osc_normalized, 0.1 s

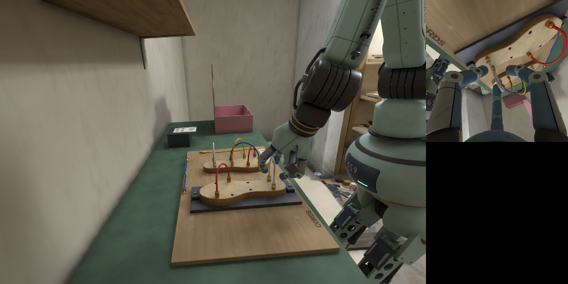R 413 128 125, 17 -46 -87, 58 -67 47, 38, tips 0 -27 146, 23 13 147, -24 14 147. Base. Camera 593 605 393, -4 -93 -36, -100 6 -5

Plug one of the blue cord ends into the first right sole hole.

[0.062, -0.017, 0.055, -0.067, 0.081, 0.157, 0.48, 0.000, 0.000, 0.000, 0.000, 0.000, 0.000, 0.000, 0.000, 0.000, 0.000, 0.000, 0.000]
